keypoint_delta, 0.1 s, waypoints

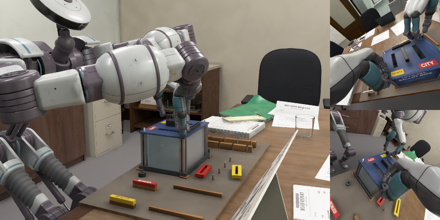R 52 307 1131, 1 100 0, 3 0 100, 28, tips 22 34 154, 34 82 155, 9 82 154. L 12 306 1365, -2 100 -2, -97 -1 24, 27, tips 22 -34 153, 34 -82 155, 9 -82 155. Base. Camera 1223, 0 21 98, 100 1 0

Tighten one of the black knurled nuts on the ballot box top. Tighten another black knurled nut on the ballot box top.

R501500502521499499474499498t500500500i500500500m500500500 L499500498507501482498500524t500501500i500500500m500500500 B500500500
